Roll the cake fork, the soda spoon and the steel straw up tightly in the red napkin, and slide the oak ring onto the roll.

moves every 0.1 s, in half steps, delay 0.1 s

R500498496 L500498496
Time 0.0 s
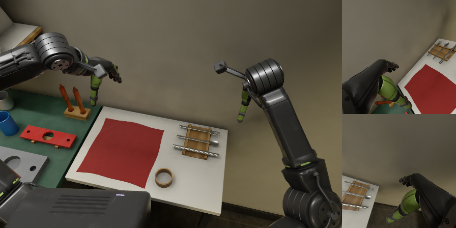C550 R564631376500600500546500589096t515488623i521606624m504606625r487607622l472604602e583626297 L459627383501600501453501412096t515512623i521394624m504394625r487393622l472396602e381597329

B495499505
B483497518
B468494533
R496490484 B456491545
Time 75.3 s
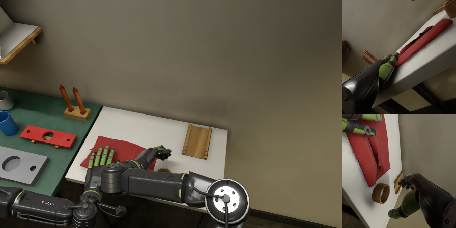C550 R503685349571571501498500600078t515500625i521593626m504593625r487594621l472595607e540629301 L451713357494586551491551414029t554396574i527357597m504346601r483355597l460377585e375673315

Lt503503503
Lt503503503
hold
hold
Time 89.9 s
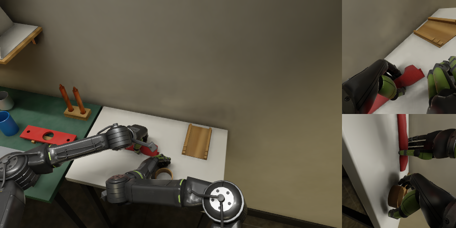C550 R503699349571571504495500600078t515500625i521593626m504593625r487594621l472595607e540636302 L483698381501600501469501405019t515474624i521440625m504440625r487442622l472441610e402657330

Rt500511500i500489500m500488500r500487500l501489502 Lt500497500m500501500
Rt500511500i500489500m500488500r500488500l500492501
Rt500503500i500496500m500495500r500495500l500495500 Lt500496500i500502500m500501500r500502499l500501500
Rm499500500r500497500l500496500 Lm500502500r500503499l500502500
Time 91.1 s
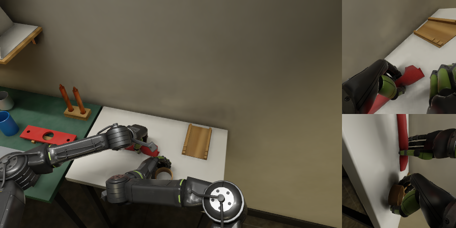C550 R503699349571571504495500600056t515512624i521583625m504583625r487576621l473578609e540636302 L483698381501600501469502405017t515474624i521442625m504443625r488446622l472445610e402657330

Rt501518498i500488499m500491499
R500494498t501515498i500490499m500492499 Ll500501500
R500484498t501513499i500491500
R506470498500500502500t501515498i499490499
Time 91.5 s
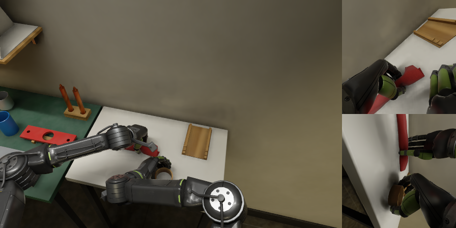C550 R503698349571571503495500600057t515511624i521583625m504582625r487575621l473577609e540636302 L483698381501600501469502405017t515474624i521442625m504443625r488447622l473446610e402657330

R522460496500500508500t501521498i499487499m501491499 Lm500501500
R544458494500502516500t501527495i499485498m501490498
R574466494502502524500t501528495i500484498
R598476491502502532500
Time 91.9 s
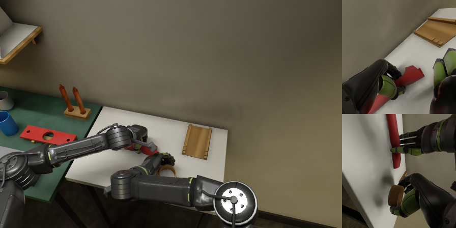C550 R508691349566575503495500600057t515511624i521582625m504582625r487575621l473577609e547631299 L482698381501600501469502405015t515474624i521442625m504444625r488447622l473447610e402657330

R608482489502502536500t501526496i500485498 Li500501500
R606482489500502536500e627518413
R604482489500504536500t501524497i499486499 Lr500502500
R596484489500504532500t501523497i499487499m500491499
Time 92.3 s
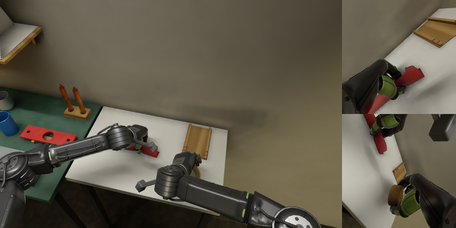C550 R529687347545589504497498600056t515511624i521582625m504582625r487575621l473577609e575632283 L483698381500600501469502405015t515474624i521443625m504444625r488447622l473447610e402657330

R576486492502502524500t501522497
R550490496502502516500 L498498498
R522496498500500508500m500491498
R504498498500500502500
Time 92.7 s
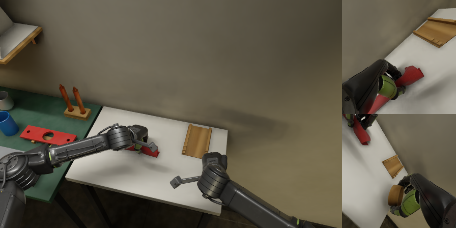C550 R545685346527596504500496600057t515511624i521582625m504582626r487575621l473577609e590636267 L483698380500600502469502405015t515474624i521443625m504444625r488448622l473447610e402657330

hold
hold
hold
hold
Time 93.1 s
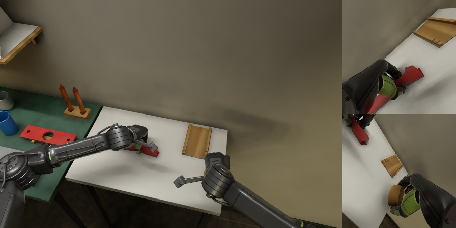C550 R546685346526597504500496600056t515511624i521582625m504582626r487575621l473577609e590636266 L483698380500600501469502405015t515474624i521443625m504444625r488448622l473447610e402657330

R496498500
hold
hold
hold
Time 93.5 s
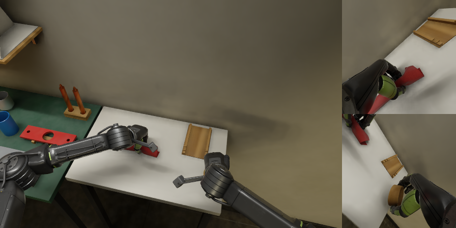C550 R546685346526597504500496600056t515511624i521582625m504582626r487575621l473577609e590636267 L483698380500600501469502405015t515474624i521443625m504444625r488448622l473447610e402657330

hold
R502498498500500504500 L504498492
R506496498502500510500 L510498484
R514496498506502520500 L520498472500502500500e508494502
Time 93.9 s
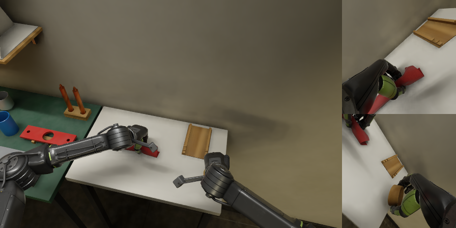C550 R546685346525597504500496600056t515511624i521582625m504582626r487575621l473577609e590636266 L483698380500600501469502405015t515474624i521443625m504444625r488448622l473447610e402657330

R520496498508502528500 L526498462500504500500
R524494498508502532500 L534498454500506500500
R524494498508504534500 L536498454
R524496498510504534500 L536498454500504500500
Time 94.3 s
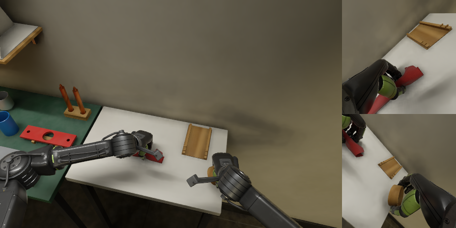C550 R549685346506599508502492600056t515511624i521582625m504582626r487575621l473577609e595640258 L489698373501600502466502406015t515474624i521443625m504444625r488448622l473447610e404657330

R522496500510502534500 L538498456500506500500
R524498498510504534500 L540498464
R526502496512506532500 L546498470500504500500
R528510494514506532500 L548498474500506500500
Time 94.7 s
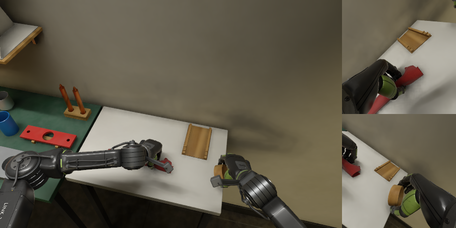C550 R554684346481597516508486599056t515511624i521582625m504582626r487575621l473577609e600645248 L497698363501600502463502407015t515474624i521443625m504444625r488448622l473447610e411657331

R530514494516508532500 L550498474498506500500e546494502
R530516492518508530500 L552498478500504500500
R528518492518508530500 L554498480
R528518492516508530500 L552500484500502500500
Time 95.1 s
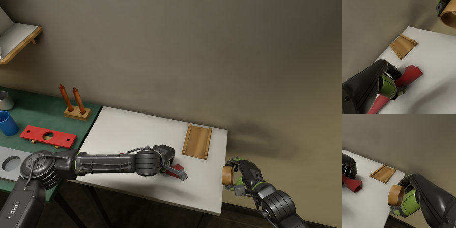C550 R560687346459587529518477596056t515511624i521582625m504582626r487575621l473577609e602649237 L509698358500600501460501408015t515474624i521443625m504444625r488448622l473447610e421657332

R526518492516508528500 L552498486
R524522492516510524500 L552498488
R518528494514510520500 L552498488
R510530496512510510500t500523497i500487499 L548498490
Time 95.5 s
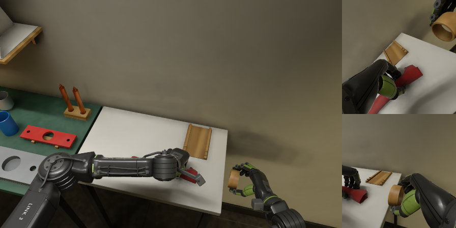C550 R566691345445572542530470591056t515511624i521582625m504582626r487575621l473577609e603653229 L521698355500600501459501409015t515474624i521443625m504444625r488448622l473447610e433657330

R500528496508508502500 L540498490e540490490
R496526496506506500500 L536498490
R496520498504506500500 L540498490e544488486
R498514498504504498500 L544498490e544478484
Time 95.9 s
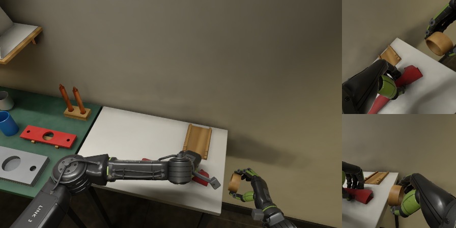C550 R567698345444566550536466587056t514511624i521582626m504582626r487575621l473577609e602659227 L531698353500600501459501409015t515474624i521443625m504444625r488449622l473447610e442656328

R498506498502502498500 L534498492e538484486
L520498494e524494490
L508498496
L500498498500500498500
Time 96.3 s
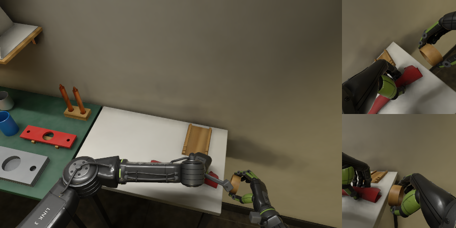C550 R568700345446566552538464585056t514511624i521582626m504582626r487575621l473577609e602663226 L539698351500600501459501409015t515474624i521443625m504444625r488449622l473447610e450652325

hold
R498498498
hold
hold
L496498500
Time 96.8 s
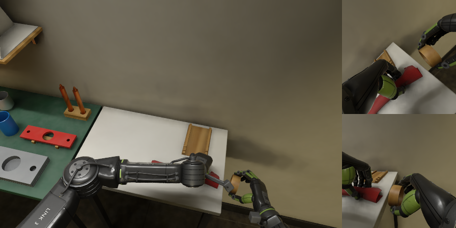C550 R567700345446566552538464585056t514511624i521582626m504582626r487575621l473577609e602663226 L539698351500600501459501409015t515474624i521443625m504444625r488449622l473447610e450652325

L494498500
hold
Rt502523497m500490498
hold
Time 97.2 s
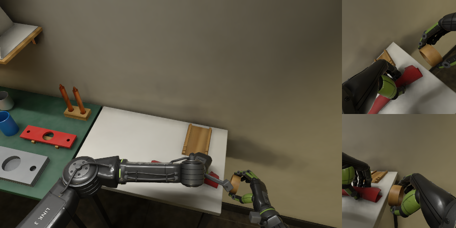C550 R567700345446566552538464585056t514511624i521582626m504582626r487575621l473577609e602663226 L539698351501600501459501409015t515474624i521443625m504444625r488449622l473447610e450653325

hold
R488500496500504500500 L506500498
R482500492500508500500 L516500496
R486502490500510500500 L520500492
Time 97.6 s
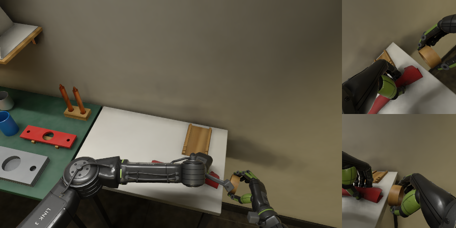C550 R566701344447566553540464585056t515511624i521582626m504582625r487575621l473577609e601665226 L540698351500600501459501409015t515474624i521443625m504444625r488449622l473447610e450653325

R492500492500508500500 L520500492
R496500494500506500500 L520500494
L520500494
L520500494
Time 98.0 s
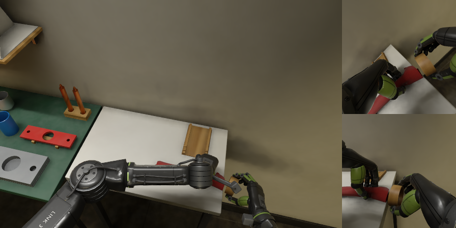C550 R565701343450566556544464582056t515511624i521582626m504582625r487575621l473577609e600670223 L545698350500600501459501409015t515474624i521443625m504444625r488449622l473447610e455653322

L518500494
R500496508 L512500496
R502496516e498510514 L506500496
R502498520 L502500498
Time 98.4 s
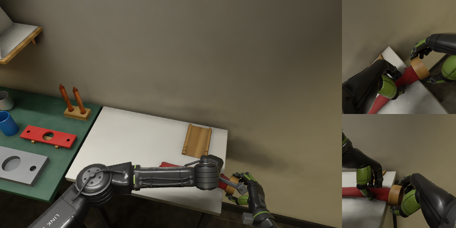C550 R566701344450566556544464582056t515511624i521582626m504582625r487575621l473577609e600670224 L548698349500600501459501409015t515474624i521443625m504444625r488449622l473447610e460653320

R500498518500498500500 L502500498
R498498510500494500500 L508500496
R496498502500488500500 L512500494
R494498498500486500500 L512500494
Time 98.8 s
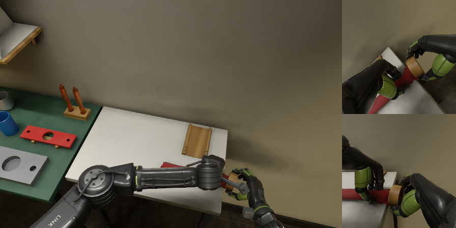C550 R566701348447566554541465584056t515511624i521582626m504582625r487575621l473577609e600671228 L550698349500600501459501409015t515474624i521443625m504444625r488449622l473447610e461653319

R494496496502488500500 L512500496
R490498496500488500500 L510500496
R488498498500488500500 L508500496
R500496496500492500500t502524497 L508500496
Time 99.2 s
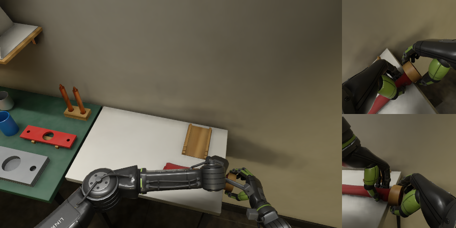C550 R564701347442566548533464587056t515511624i521582626m504582625r487575621l473577609e602662230 L553698348500600501459501409015t515474624i521443625m504444625r488449622l473447610e464653317

R500500494500492500500 L510500496
R498500492500490500500 L512500494
R496500492498492500500
R496500494498496500500t502525496i499485498
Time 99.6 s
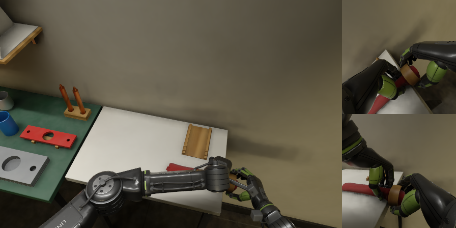C550 R565701346439566545527464589056t515511624i521582626m504582625r487575621l473577609e602650235 L555698348500600501459501409015t515474624i521443625m504444625r488449622l473447610e467653315

L498500498
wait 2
Rt501525496
hold
R496496500
hold
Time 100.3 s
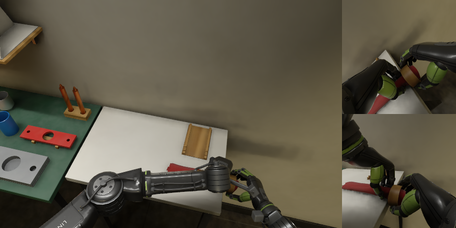C550 R564701346439566544526464590056t515511624i520582625m504582625r487575621l473577609e602648236 L556698348501600501459501409015t515474624i521443625m504444625r488449622l473447610e468653314

hold
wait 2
Lt500499500i500498501m500498501r500498500l499498500
Lt500508501i501487502m499486502r499490501l497488502
Lt500518500i501473501m499474501r499471501l498471502
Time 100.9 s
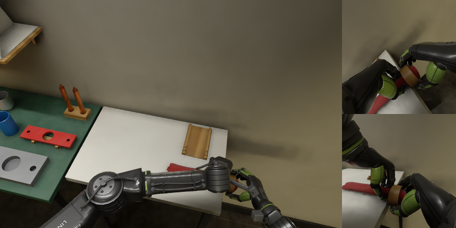C550 R564701346439566544526464590056t515511624i520582625m504582625r487575621l473577609e602648236 L556698348501600501459501409016t515474624i521443625m504443625r488447622l472446610e468653314

Lt500521500i500469500m500471500r500469500l501470500
Li500473498m500478499l503479497
Li500482497m501482498r501488499l502488497
L496500500i500493499m500486499r500492499l501493498
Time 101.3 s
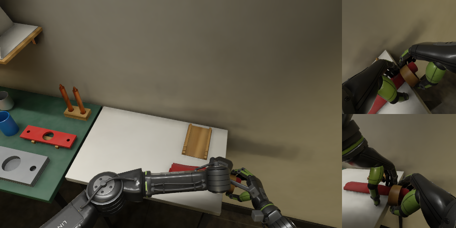C550 R564701346439566544526464590056t515511624i520582625m504582625r487575621l473577609e602648236 L556698348501600501459501409068t515495625i521409625m504414625r487415622l472414610e468653314

Rt500524497i500486499m501490498 Lt500501500i500502501m500489499
Li500505501
Lt500501500m500498500
Rt501526496 Lm500506501
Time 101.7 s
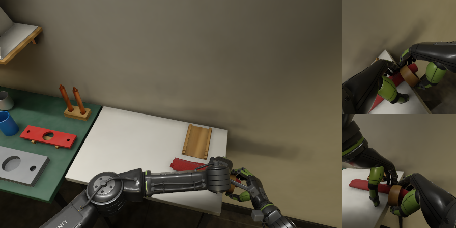C550 R564701346439566544526464590056t514511624i521582626m504582625r487575621l473577609e602648236 L556699348500600501459501409076t515496625i521409625m504401624r487409622l473408608e468653314

Lm500508501
Rt502527495i500485498 L496496498m500508501
L492490500m500506501
L488482502
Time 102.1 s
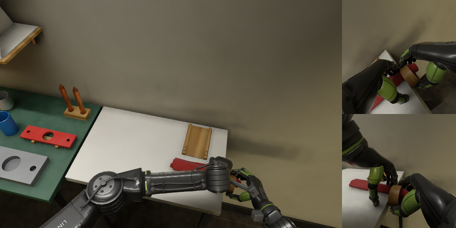C550 R564701346439566544526464590056t514511624i521582626m504582625r487575621l473577609e602648236 L555698348500600501459501409072t515497625i521409625m504410625r487409622l473408608e467652315

L482474502m500501500
Rt502526496r500499500l500499500 L472470504500498500500m500499500e478480516
Rt502525496i500486498 L458474510500496500500
Rt502524496 L444480514500494500500
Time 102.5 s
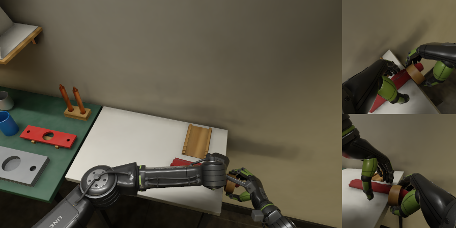C550 R564701346439566544526464590056t514511624i521582626m504582625r487575621l473576609e602648236 L551693349500600502460502408072t515497625i521409625m504411625r487409622l473408608e464650317

Rt502523497m500491499r500499500 L436490516500494500500m500499500
Rt502522497i499487499 L436498518500494500500
L444508514498494500500
L456518510
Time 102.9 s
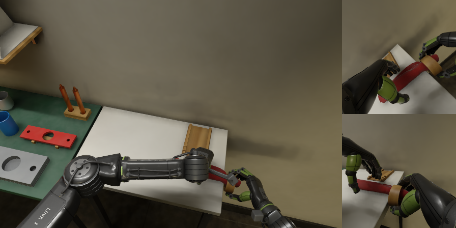C550 R564701346439566544526464590056t515511624i521582625m504582626r487574621l473576609e602648236 L538692353501600502464502407072t515497625i521409625m504410625r487409622l473408608e452650324

L470526506500498500500
L480526502e486506506
Re498494504 L488520500e496506502
L490510500e496508500
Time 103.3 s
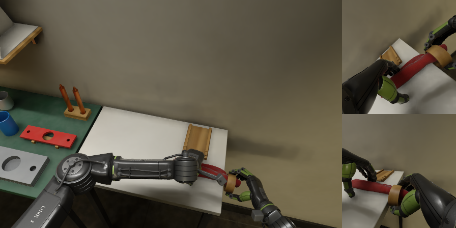C550 R564701346439566544526464590057t515511624i521582626m504582626r487574621l473576609e602648236 L532698355501600501466501406072t515497625i521409625m504410625r487409622l473408608e445652327

hold
hold
hold
hold
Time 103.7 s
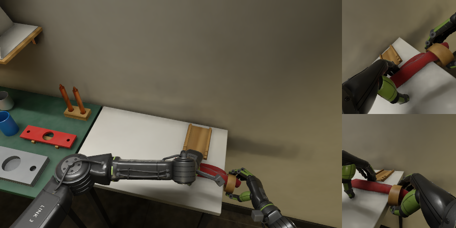C550 R564701346439566544526464590057t515511624i521582626m504582626r487574621l473576609e602647237 L532698355501600502466502406072t515497625i521409625m504410625r487409622l473408608e444653327

L498500498494500502500t500490499i500512500m500511500r500511500l500513501
L498500500490498504500t500489499i500513500m500512500r500512500l500514501
L498502500490498502500t500489500i500513500m500512500r500512500l500512500
L498502498492498502500t500489500i500512500m500512500r500512500l500510500
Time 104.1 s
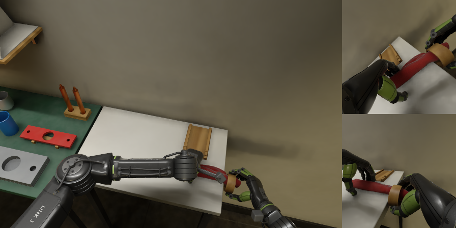C550 R564701346439566544526464590057t515511624i521582626m504582626r487574621l473576609e602647237 L532698355499600498466498406053t515488624i521420625m504419625r487419622l473421609e445653327

Lt500490500i500512500m500511500r500512500l500510500
Lt500491500i500511500m500511500r500507500l500504500
Lt500492500i500504500m500504500r500505500l500503500
L496502498498498500500t500498500i500503500m499503500r500503500l500502500
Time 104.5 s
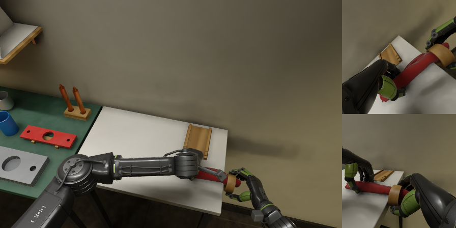C550 R564701346439566544526464590057t515511624i521582626m504582626r487574621l473576609e602647237 L532698355499600496467496406028t515477624i521433625m505433625r487431622l472430609e446653327

L498502498496498500500t500497500
L498502498494498502500r500505500l500505500
L498500498492498504500t500491498i500504499m500502500r500505500l500505500
L498500498488498504500t501484496i500508498m501504499r500505500
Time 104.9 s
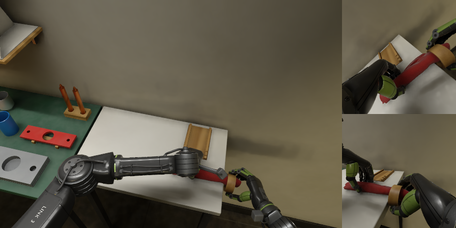C550 R564701346439566544526464590057t515511624i521582626m504582626r487574621l473576609e602647237 L532698355499600493469493405023t515473624i521435625m504434625r487436622l472434609e447653326

L498498500484500504500t501485496i500508498m501504499l500503500
L498498500482500504500t501491497r500502500e518484494
L498498500482500502500t500497499i500504499r500502500l500502500
L498496500482500502500t500502501i500501501m500501501r500502500l500502500
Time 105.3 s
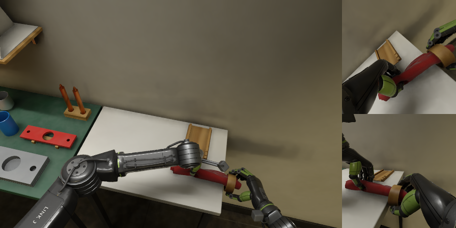C550 R564701346439566544526464590057t515511624i521582626m504582626r487574621l473576609e602647236 L532698355496598481470481407006t516461621i521441623m505439624r487440622l472438609e449651325

L498496502484500504500t499505502i500499501m499500501r500502500e522490490
L498496500486500502500t499505502l500502500
Lr500502500l500502500
L498498500498500500500t500502501
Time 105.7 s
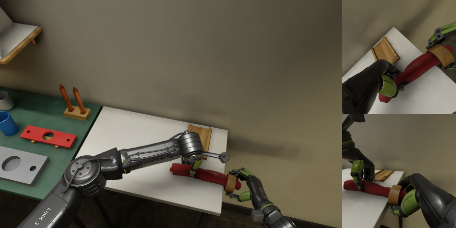C550 R564701346439566544526464590057t515511624i521582626m504582626r487574621l473576609e602647236 L532698355494595470470470410011t515465623i521440625m504439625r487442622l472440609e453649324

Lt500502501
Lr500501500
Li500500501l500501500
Lm500500501
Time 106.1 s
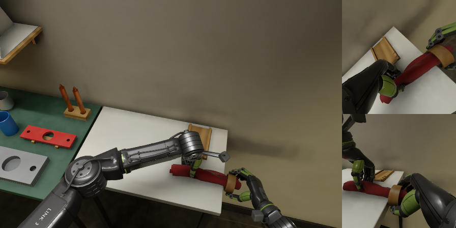C550 R564701346439566544526464590057t515511624i521582626m504582626r487574621l473576609e602647236 L532698355493595470470469410013t515468624i521440625m504439624r487444622l472442609e453649324

Lr500501500
L496498498m500501500l500501500
Lr500502500
hold
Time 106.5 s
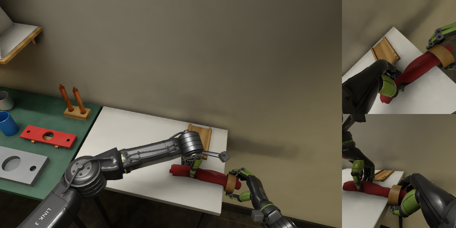C550 R564701346439566544526464590057t515511624i521582626m504582626r487574621l473576609e602647236 L532697355493595470470469410013t515468624i521441625m504440625r487445622l472443609e453649324

hold
hold
R498496500 L502498496
R498494500 L508498496
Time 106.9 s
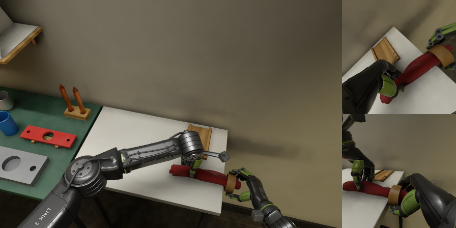C550 R564701346439566544526464590057t515511624i521582626m504582626r487574621l473576609e602647236 L532698355493595470470469410013t515468624i521441625m504440625r487446622l472443609e453649324

R498490502 L514498494
R498488502 L518498492
R498486502 L518496494
R498486502 L518496494
